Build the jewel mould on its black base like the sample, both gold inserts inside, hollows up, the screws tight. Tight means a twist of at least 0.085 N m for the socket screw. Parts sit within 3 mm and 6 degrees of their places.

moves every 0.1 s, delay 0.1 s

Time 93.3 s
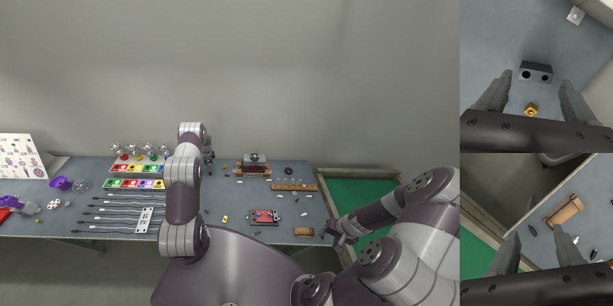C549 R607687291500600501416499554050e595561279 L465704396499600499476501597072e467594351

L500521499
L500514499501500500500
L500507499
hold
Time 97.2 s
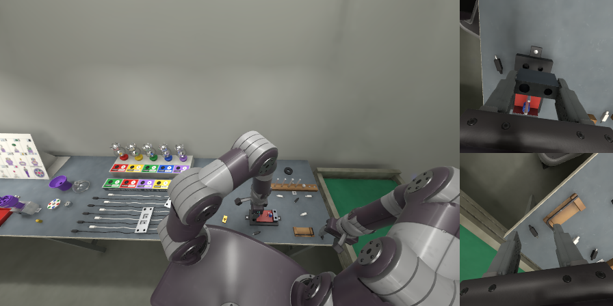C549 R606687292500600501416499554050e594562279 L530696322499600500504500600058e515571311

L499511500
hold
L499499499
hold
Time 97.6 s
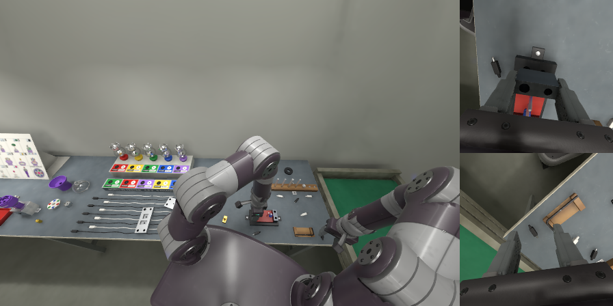C549 R606687291500600501416499554050e594562279 L530700321499600500503500600058e516574312

hold
L500501499
L501502498
L501503498
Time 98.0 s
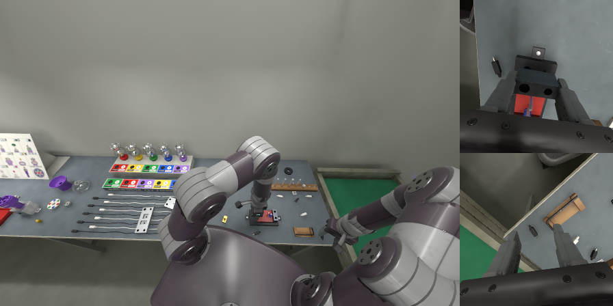C549 R606687292500600501416499554050e595562279 L530700321499600500504500600058e517575311

L500502499
L499503499
L499503499
L499503500
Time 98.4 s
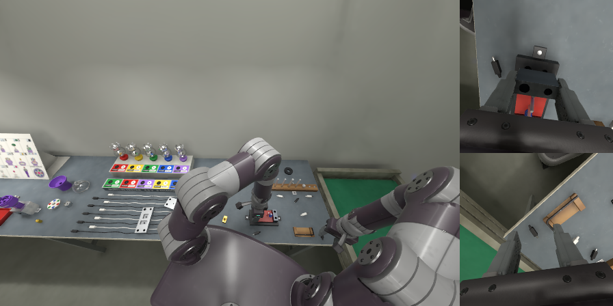C549 R606687292500600501416499554050e595562279 L530702321499600500504500600058e518576312

L499503500
L499504500
L499504499
L499504499
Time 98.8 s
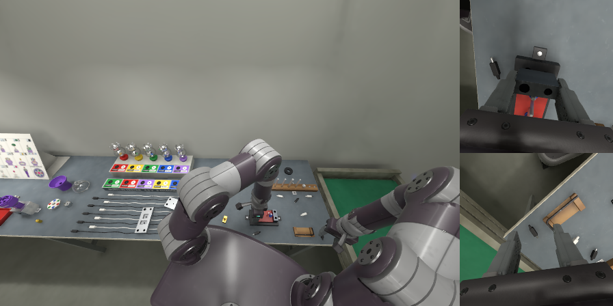C549 R606687292500600501416499554050e595562279 L531704321499600500504500600058e519578312

L499504499
L499504500
L498503500
L498504500
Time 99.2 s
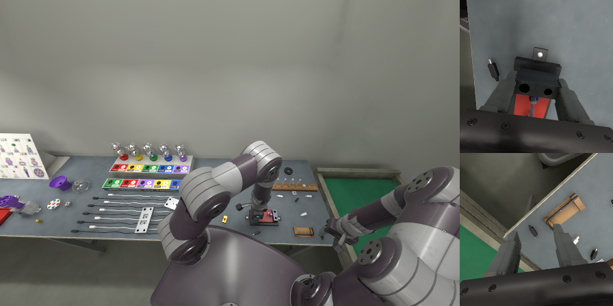C549 R606687292500600501416499554050e595562279 L531706321499600500504500600058e519580313

L499504499
L499504499
L499503500
L499499500
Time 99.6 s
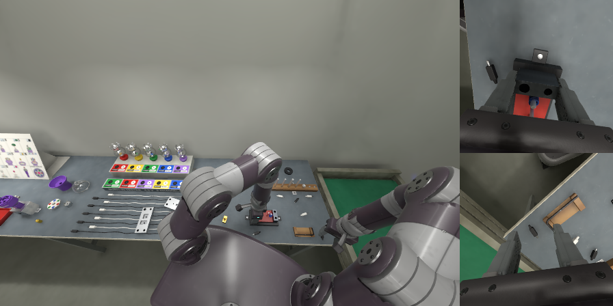C549 R606687292500600501416499554050e595562279 L531707321500600500503500600058e520581313

hold
hold
hold
hold
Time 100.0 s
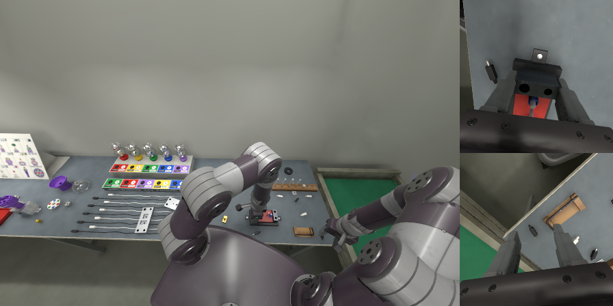C549 R606687292500600501416499554050e595562279 L530707321499600500504500600058e520581313

L499499499
hold
hold
L499500500
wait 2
R498494505500499500500 L499500499500500500526
R496490512500497500500 L499499499
R493487524500495500500 L499490500
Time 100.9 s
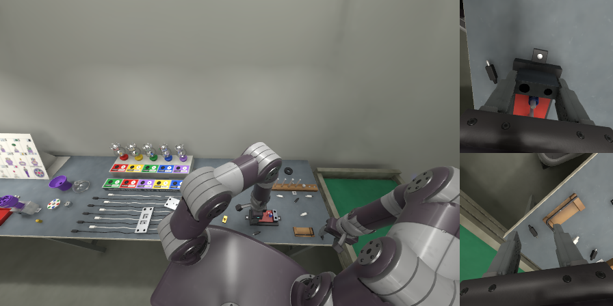C549 R606686293499600501416499554050e593560280 L530707321499600500503500600082e520581313

R491488535500492500500 L499479500
R489489548500490500500 L498472500
R487490557500488500500 L496472502500499500500
R485491563501487500500 L488479514500494500500
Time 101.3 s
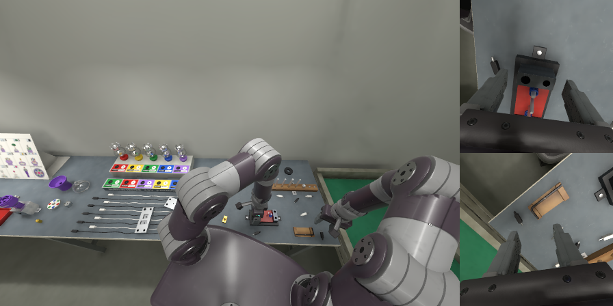C549 R603682306500600500411500545050e588559285 L531700321500600500504500600084e517575311

R485493565501486500500 L479488526499489500500
R485495566501486500500 L466494537499484500500
R485497566501486500500 L456496544500480501500
R485499564501487500500 L448498543501477501500
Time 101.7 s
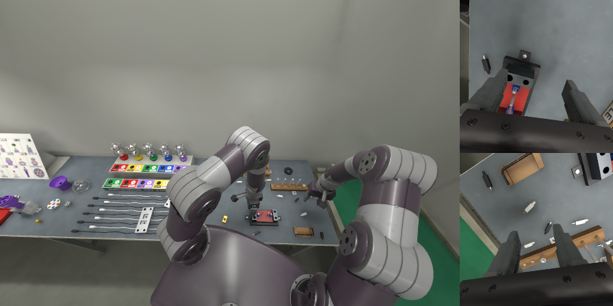C549 R597679333500600500404500527050e580564296 L523694331500600499489501599084e508569317

R485501561501487500500 L443500538501476501500
R488503551501489500500 L439501530501476501500
R490505541501491501500 L436501524501476501500
R494508527501494501500 L433502516501476501500
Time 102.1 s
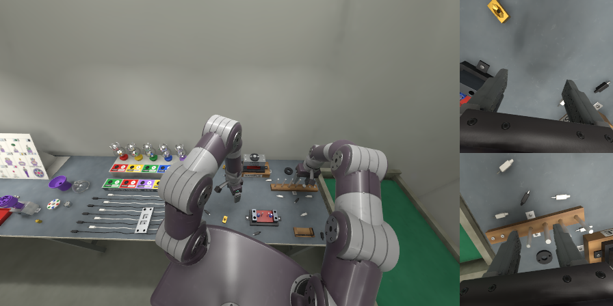C549 R591680359500600499400500508050e576579308 L497694347500600499454501589084e487569330

R497509516502496500500 L432503509500477501500
L431503501500478501500
R499501501 L431503495501478501500
L432504488501479501500
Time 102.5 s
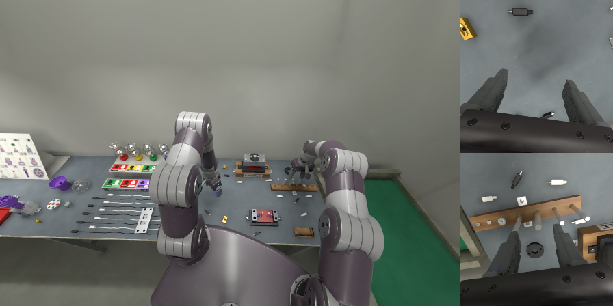C549 R590683365500600501400500503050e575583311 L470695350500600499428501569084e466570334

L432504484500480501500
L434504480500481501500
L435504478500482501500
L436504474500482501500
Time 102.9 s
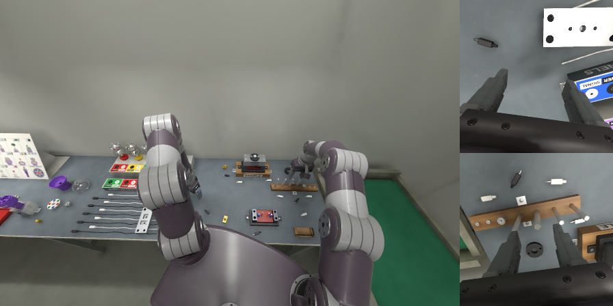C549 R590683366500600501400500503050e575583311 L446697345500600500413500549084e450571332

L437504471500483501500
L438504469500484501500
L439504467500485501500
L440505465500485501500
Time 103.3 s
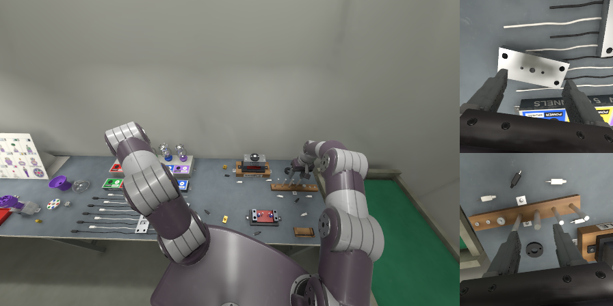C549 R590683366500600501400500503050e576583311 L417699333501600500403501524084e425574319

L441506463500486501500
L445507463499487501500
L451507466499489502500
L464508474499491502500
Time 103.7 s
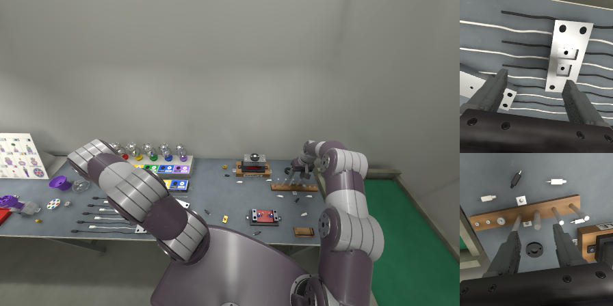C549 R590683366500600501400500503050e576583311 L394702319501600500400501505084e411578307

L477507482500494501500
L489505491
L496501496
hold
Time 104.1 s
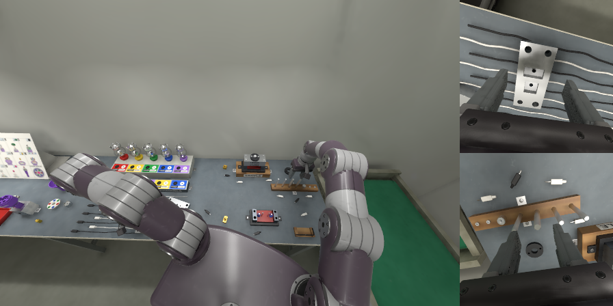C549 R590683366500600501400500503050e576584311 L386705313500600500400500498084e408581303

hold
hold
hold
L501500499
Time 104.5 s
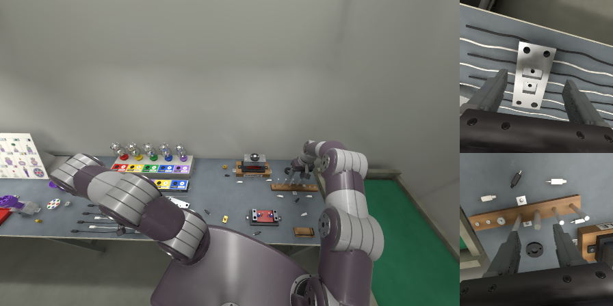C549 R590683366500600501400500503050e576584311 L385705313500600500400500498084e408581303

R501498498
L502499499
hold
hold
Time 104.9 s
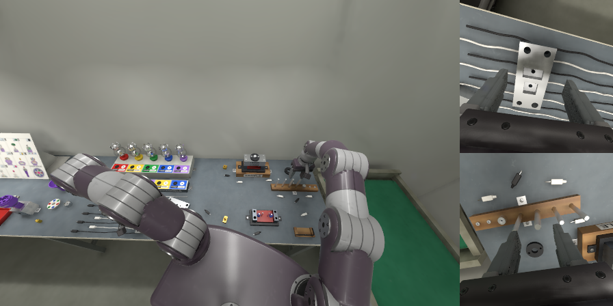C549 R590682366500600501400500503050e576583311 L386705313500600500400500498084e408581303

hold
R499507500500500500472
R498515501
R499522501 L500499499
R500525500
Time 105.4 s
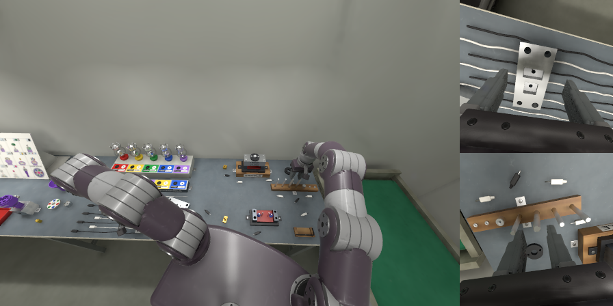C549 R590687366500600501400500503022e576588313 L386705313500600500400500498084e408581303

R500523499
R500517499
R501508499
hold
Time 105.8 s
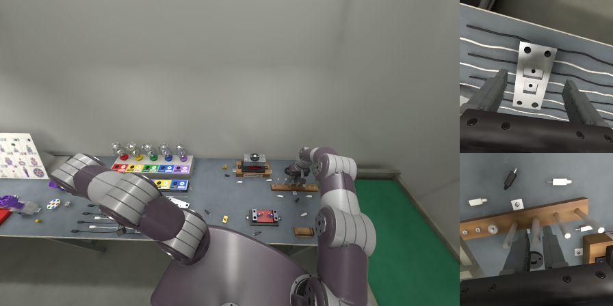C549 R590695366500600501400500503022e576593314 L386705313500600500400500498084e408581303

hold
hold
R500499499500500500478
hold
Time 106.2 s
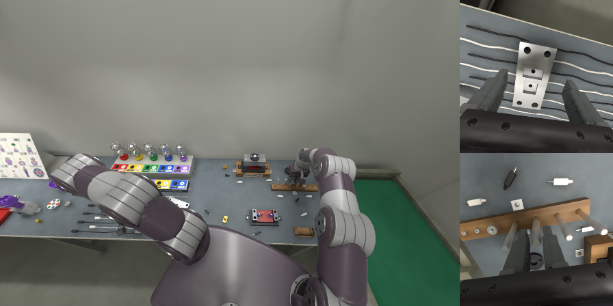C549 R590696366500600501400500503014e576593314 L386705313500600500400500498084e408581303

hold
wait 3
R500491499
R500482499
R500469498
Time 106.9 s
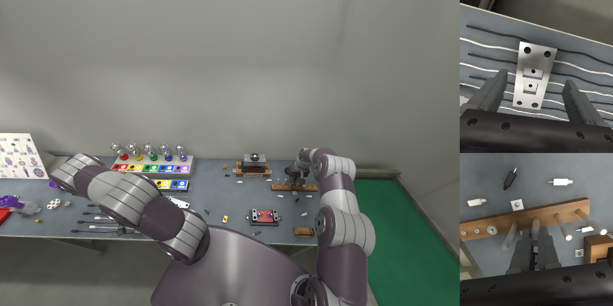C549 R590693366500600501400500503012e576591313 L386705313500600500400500498084e408581303

R499459497
R494448492
R487442487
R477445478
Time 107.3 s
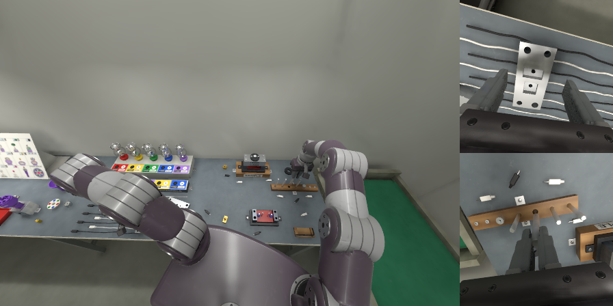C549 R588676365500600501400500503012e573575307 L386705313500600500400500498084e408581303

R466454469
R457469461
R452483458
R449497456
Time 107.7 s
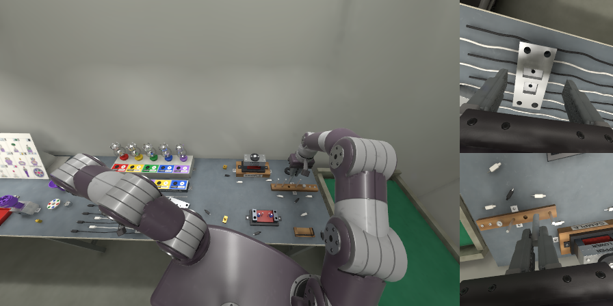C549 R573660352500600502400500503012e564557296 L386705313500600500400500498084e408581303

R448506455
R450514456
R451520457
R454525459
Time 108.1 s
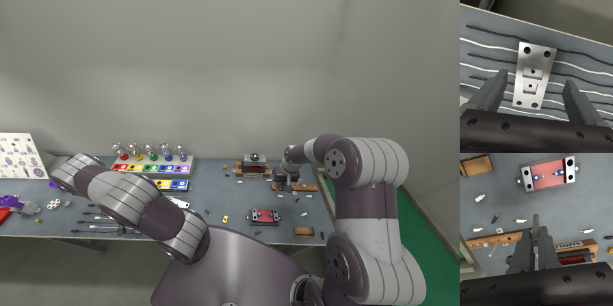C549 R552663335500600501400500503012e553552289 L386705313500600500400500498084e408581304

R457527462
R465527469
R473525476
R484521485
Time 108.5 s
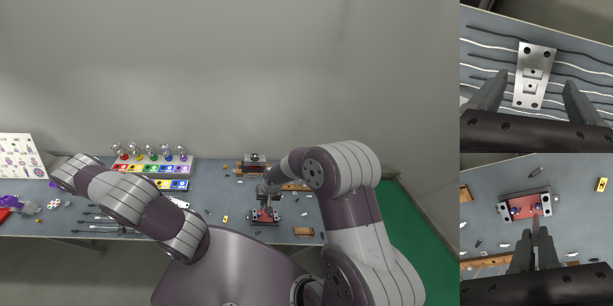C549 R537673322500600501400500503012e545554289 L386705313500600500400500498084e408581304

R492515491
R497508495
hold
hold
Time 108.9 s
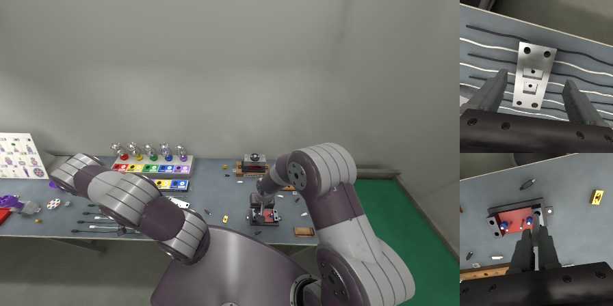C549 R532680318500600501400500503012e541558291 L386705313500600500400500498084e408581303

hold
R500500499
R500502500500501500500
R499503500
R500503499
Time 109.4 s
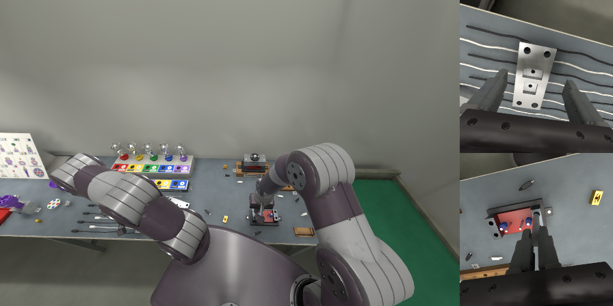C549 R532680318500600501400500504012e540559292 L386705313500600500400500498084e408581304

R500503499
R501503499
R501502500
R501502500
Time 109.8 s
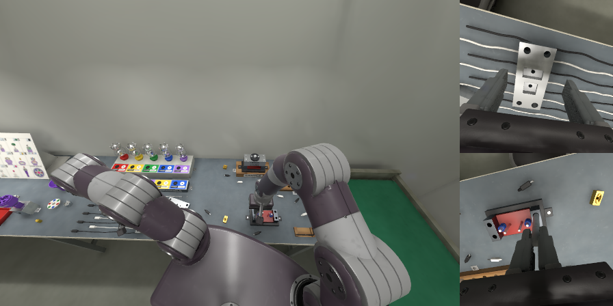C549 R531682318500600501400500504012e540560292 L386705313500600500400500498084e408581303

R501503499
R501504499
R501505499
R501505499
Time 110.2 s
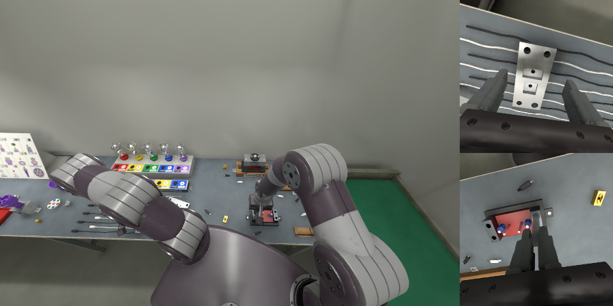C549 R531683318500600501400500504012e540561293 L386705313500600500400500498084e408581304

R501505500
R500504500
R500505500
R501505499
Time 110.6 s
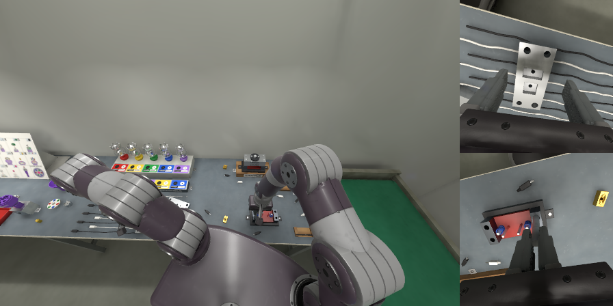C549 R531686318500600501400500504012e539563295 L386705313500600500400500498084e408581303

R501505499
R501504500
R501504500
R501505499
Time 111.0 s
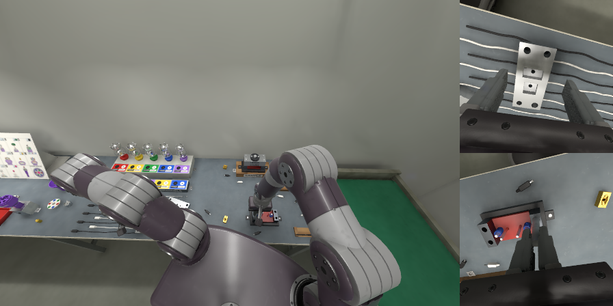C549 R531688318500600501400500504012e539565296 L386705313500600500400500498084e408581303

R501505499
R501505499
R501505499
R500505500
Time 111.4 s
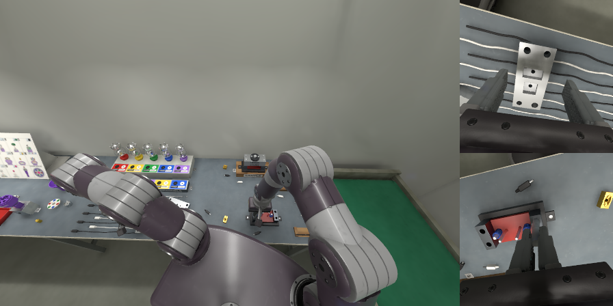C549 R532691318500600501400500504012e539567298 L386705313500600500400500498084e408581303

R500505500
R501505499
R501505500
R501505500
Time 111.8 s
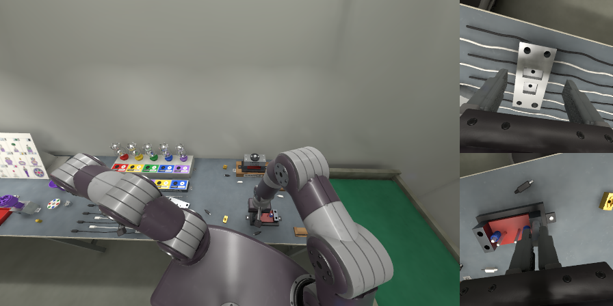C549 R532693318500600500400500504012e538568299 L386705313500600500400500498084e408581304

R500504500
R500505500
R501505500
R501505500
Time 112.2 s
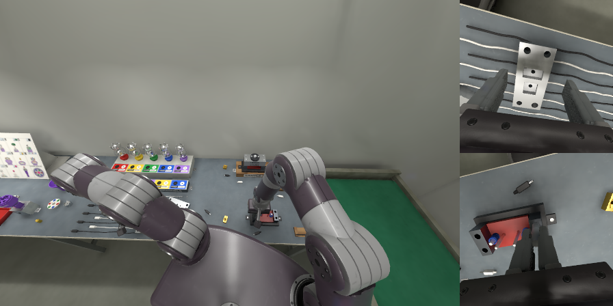C549 R531696318500600500400500504012e538571300 L386705313500600500400500498084e408581304

R501499499
hold
hold
hold
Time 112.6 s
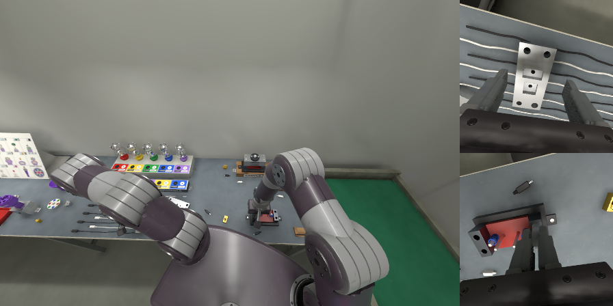C549 R532696318500600501400500504012e538571300 L386705313500600500400500498084e408581303

hold
hold
R500500500
hold
hold
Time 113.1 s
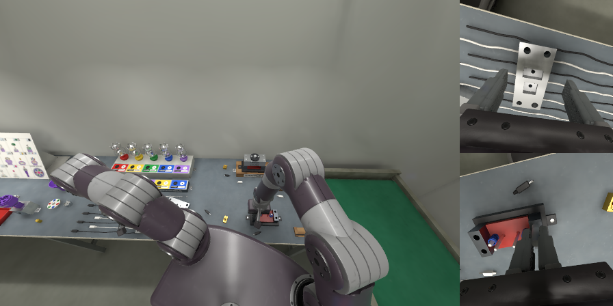C549 R531696318500600500400500504012e538571300 L386705313500600500400500498084e408581304

R501501500500500500526
hold
hold
hold
